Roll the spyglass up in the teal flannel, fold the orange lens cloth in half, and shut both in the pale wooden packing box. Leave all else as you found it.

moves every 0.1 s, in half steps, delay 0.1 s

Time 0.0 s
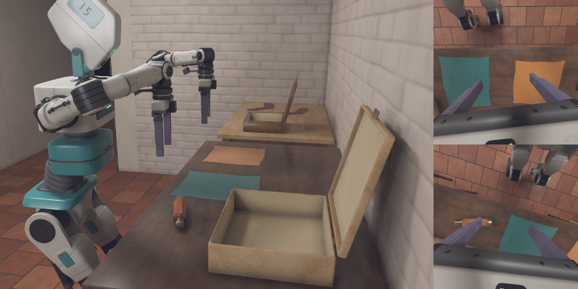C517 R456607576500600500507500600128e417550513 L490600665500600500507500600128e439543719

hold
R507512484500520500500
R519534458500550500496
R527548438500568500500
R528550434500572500495
R528548437500572500500
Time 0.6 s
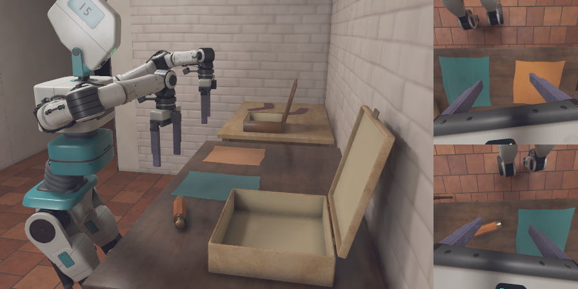C517 R460614566500600500545500589128e414554509 L490600665500600500507500600128e439543719

R528548437500572500500e478514480
R528548437499572498500
R528546437499572498500
R527548436500572500500
R527548436500572500500
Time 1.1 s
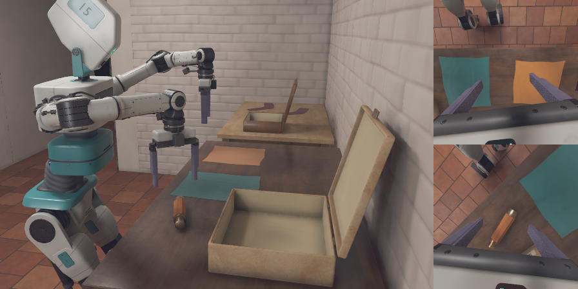C517 R468628549499600500592500540123e409560503 L490600665500600500507500600128e439543719

R520536455499554498500
R507516481
R500502497499504498500
R501498502
hold
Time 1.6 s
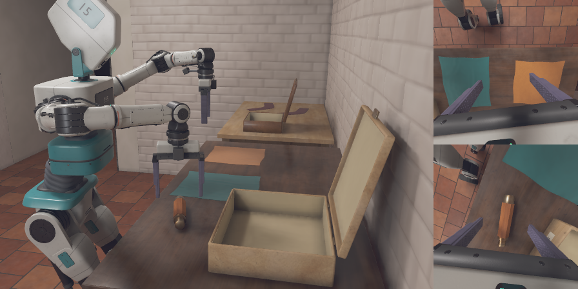C517 R471634541500600500600500509123e407563502 L490600665500600500507500600128e439543719

hold
hold
R498520501
R500540500
R500548497
R500546500500500500460
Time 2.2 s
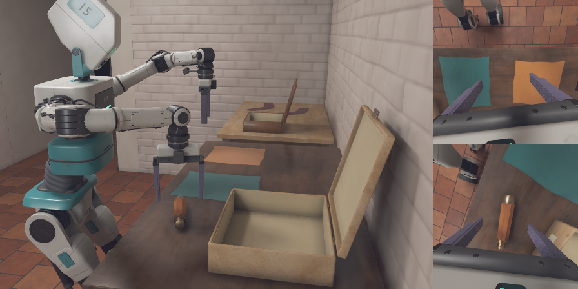C517 R472638541500600500600500509123e408565502 L490600665500600500507500600128e439543719

R500546500500500500460
R500542500502500499460e504506502
R500526500e500500500
R500508500500500500460e500500500
R500500500500500500460e500502500
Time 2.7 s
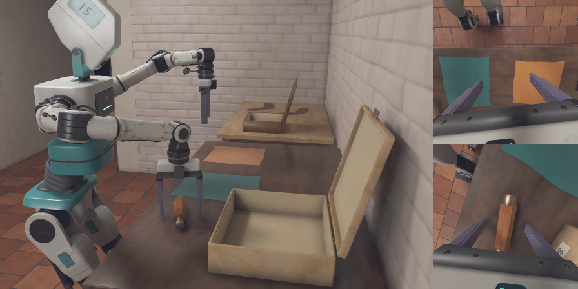C517 R472649541500600500600500509095e409567502 L490600665500600500507500600128e439543719

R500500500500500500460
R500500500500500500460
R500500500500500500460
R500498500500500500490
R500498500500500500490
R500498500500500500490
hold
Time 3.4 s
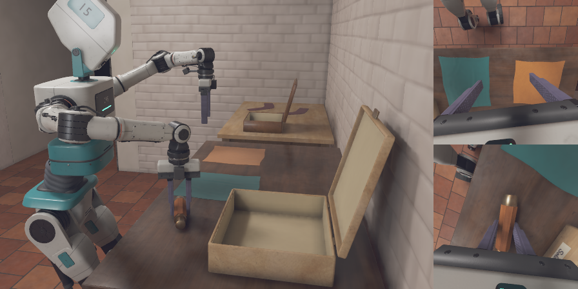C517 R472649541500600500600500509039e409568502 L490600665500600500507500600128e439543719

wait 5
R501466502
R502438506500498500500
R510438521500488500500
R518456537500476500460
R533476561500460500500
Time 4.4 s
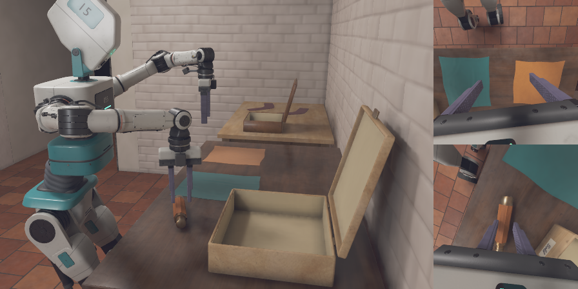C517 R473638544500600500599500516040e409564503 L490600665500600500507500600128e439543719

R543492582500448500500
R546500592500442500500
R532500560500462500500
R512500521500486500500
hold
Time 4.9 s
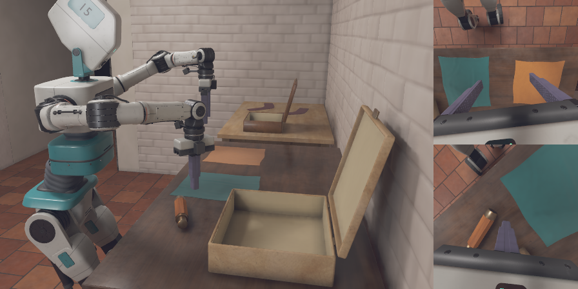C517 R483636562499600500585501553000e424563515 L490600666500600500507500600128e439543719

hold
hold
R482492463500524500540
R463484424500548500540
R453486406500556500540
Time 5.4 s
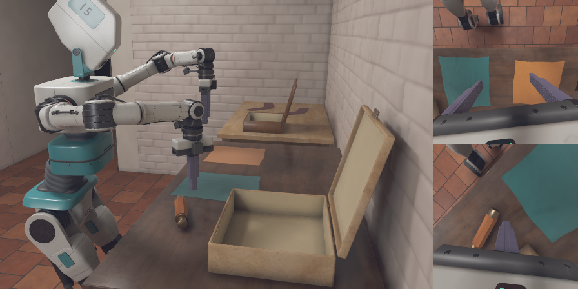C517 R480635557500600500591500542000e422563513 L490600666500600500507500600128e439543719

R454494414500552500540
R472500448500532500540
R491500484498512501540
R502500499498502501540
R501500502500500500540
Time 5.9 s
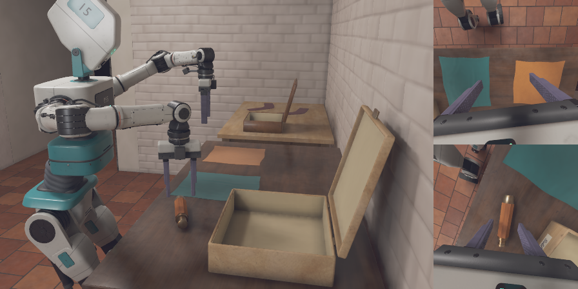C517 R472634542500600500599500512077e408564502 L490600665500600500507500600128e439543719

R500500500500500500536
hold
hold
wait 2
R500502500
hold
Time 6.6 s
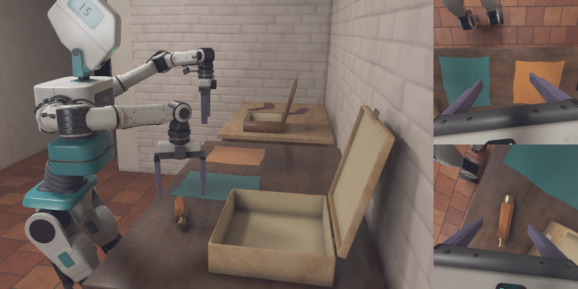C517 R473634542500600500599500512122e408564502 L490600665500600500507500600128e439543719

hold
hold
R500520500
R502540499
R500548497500498500500
R499546498500498500460
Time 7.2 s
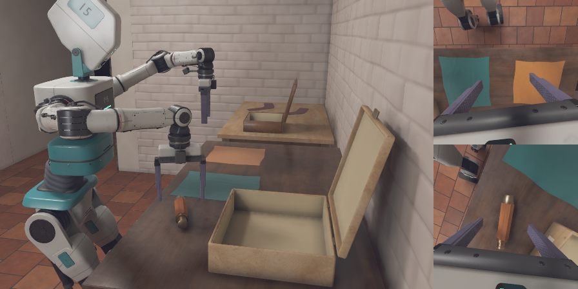C517 R473638542500600500599500512122e409565502 L490600665500600500507500600128e439543719

R500544500500500500460e504508502
R501542502500500500460
R500526500500500500460
R500508500500500500460
R502500499500500500460
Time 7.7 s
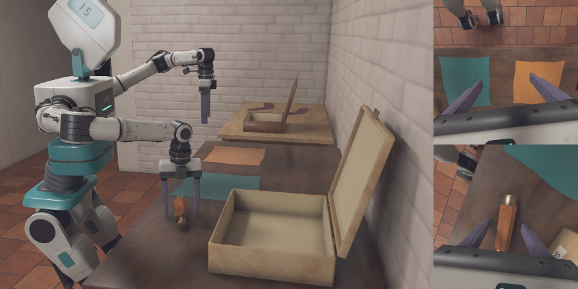C517 R473649542500600500599500513082e410568503 L490600665500600500507500600128e439543719

R500498500500500500460
R500500500500500500460
R500498500500500500490
R500498500500500500490
R500498500500500500490
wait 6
R501468502
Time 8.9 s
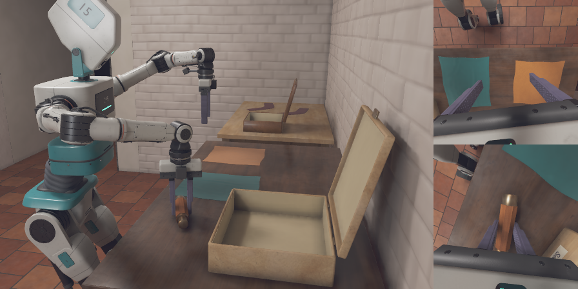C517 R473649542499600500599501513039e410569503 L490600665500600500507500600128e439543719

R502440506500498500500
R508438519500488500500
R517454536500478500500
R532472560500462500500
R543488582500448500500
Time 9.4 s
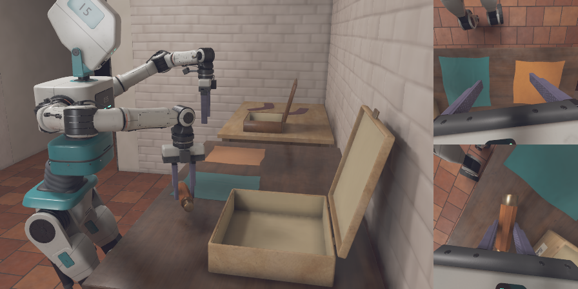C517 R476637547500600500597500525039e412565505 L490600665500600500507500600128e439543719

R547496591499444498500e567488564
R546498592499444498500
R547496591502442499500
R549496592502442499500
R549498592500444497500
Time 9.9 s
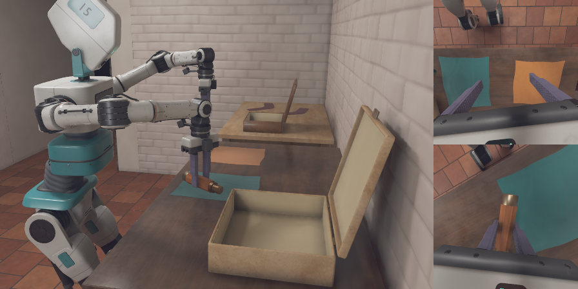C517 R488636572499600500569501572039e429563522 L490600665500600500507500600128e439543719

R547498594500444497500
R547496591500442500500
R545496585500446500500
R527498553500468497500
R509498516
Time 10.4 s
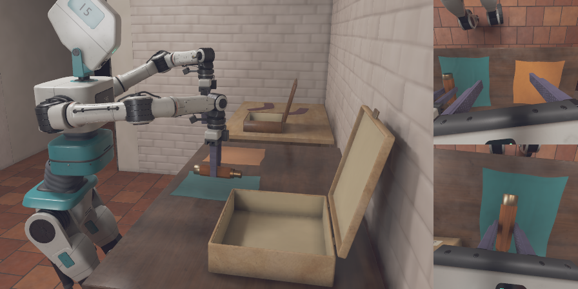C517 R501636597499600500524500597039e442566549 L490600665500600500507500600128e439543719

hold
hold
R500498500500500500500
hold
R499510498
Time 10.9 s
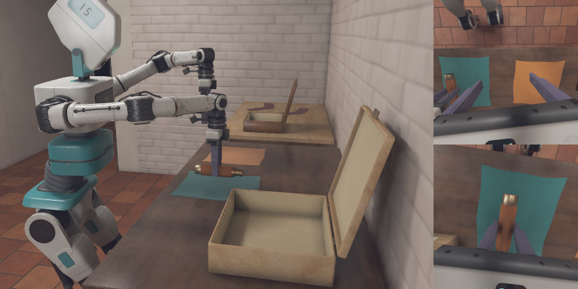C517 R501636598500600500523500597039e442566550 L490600665500600500507500600128e439543719

R497530500
R497546500
R498548501
R498540501500500500521
R498526501
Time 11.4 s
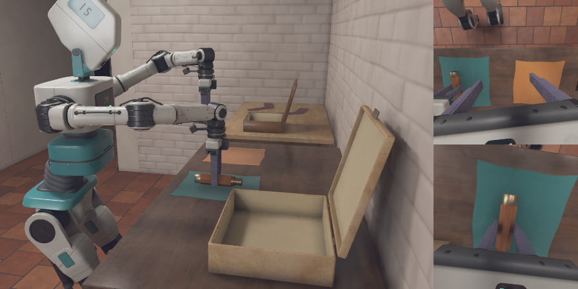C517 R501646598500600500523500597039e443570550 L490600665500600500507500600128e439543719

R500514500
hold
hold
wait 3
R499502498
hold
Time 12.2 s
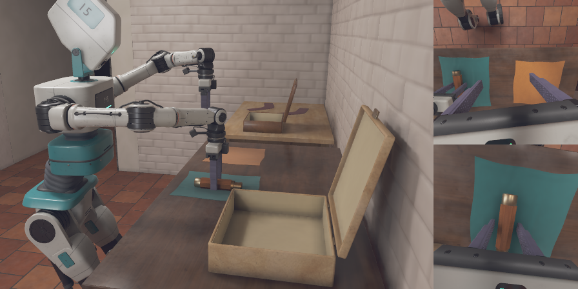C517 R500649598500600500523500597060e443572550 L490600665500600500507500600128e439543719

hold
hold
R500474500 L470516468500500500488
R497448497500498500493 L440532435500502500476
R489440491499496496500 L429536424
R484450484498496491500 L429534424500502500476
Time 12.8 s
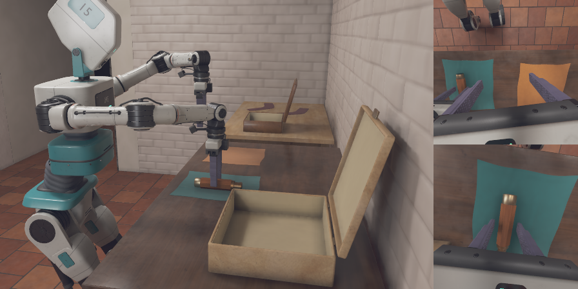C517 R500643597500600500523500597060e442570549 L484603658500600500508500600116e440543719

R490470488 L430536423e510494468
Re496488493 L431536424498502501487e512492461
L433536426498502501500e514496457
L431536427498502501488e514498449
L430536426
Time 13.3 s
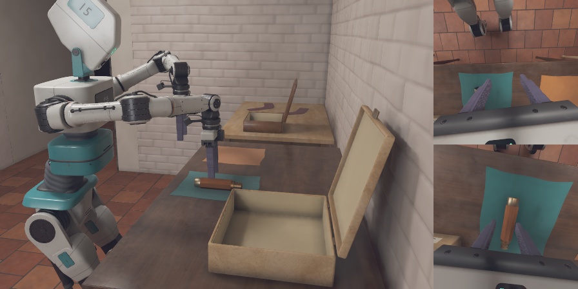C517 R498636595504600499521500598053e440565544 L465613637500600500509500600079e443542709

R497496497500498497477 L431536424498502501488
R482482479497490484500 L431536424
R468468462495484475500 L431536424500502500487
R474476472497488481500 L429534424500504500500e503500419
R491492492 L430536426498502501488e499502418
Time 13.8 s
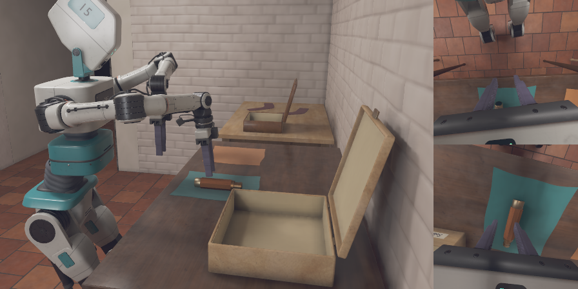C517 R494633591515599498514500599034e436561534 L445623616500600501511499599042e446543690

L434536428498502501500e495508416
L438534432e490512420
L460520455
hold
hold
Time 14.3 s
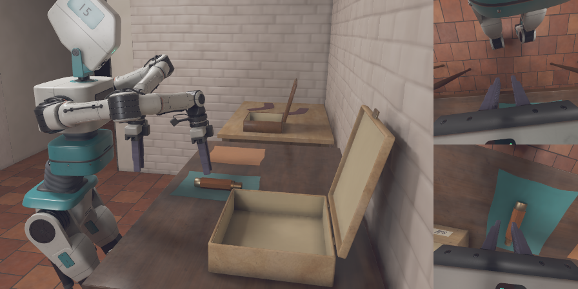C517 R493632589517598498512500599030e435561532 L429632598500600501513499599030e444544669

R500500500
B501500500
B508500497
B522500492
B537499486
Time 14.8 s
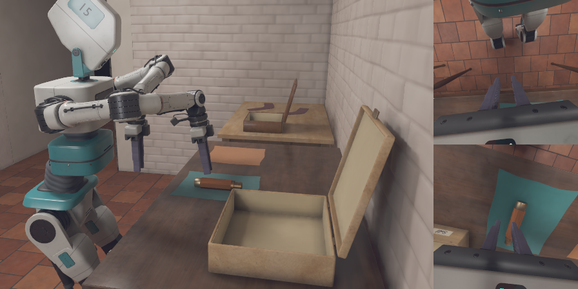C517 R494631589518598498513500599030e436561532 L429632598500600500513500599030e446544669

B548499482
B554499480
B555499480
B551499481
B542500484
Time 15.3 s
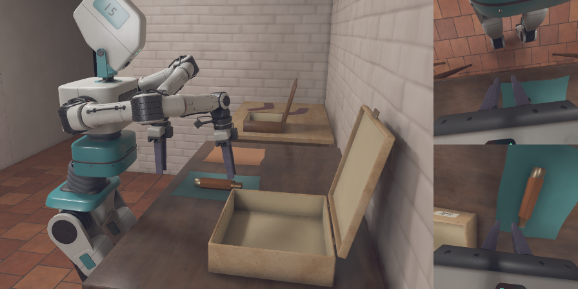C517 R517632577517598497519500598030e455560524 L453632591500600500520500598030e474544660

B529500489
B513500495
hold
hold
hold
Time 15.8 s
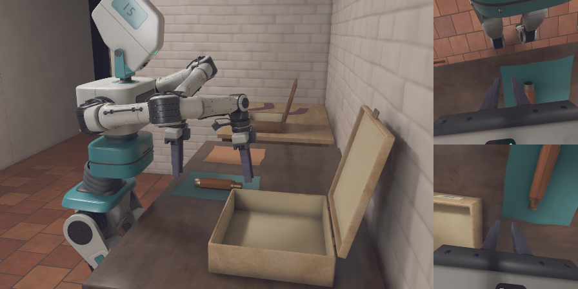C517 R529632571517599496523500597030e465561520 L466632586500600500523500597030e489544655

hold
hold
hold
R500522500 L500524500
R500546500 L500546500
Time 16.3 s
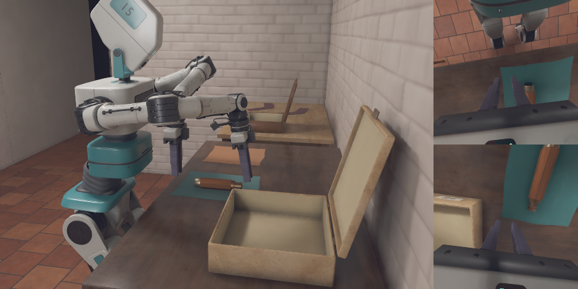C517 R528632571517598496523500597030e464561520 L465632586500600500523500597030e488544655

R500556500 L499556498
R500554500 L499554498
R500552500 L499552498
R500548500 L500546497
R500536500 L502536499
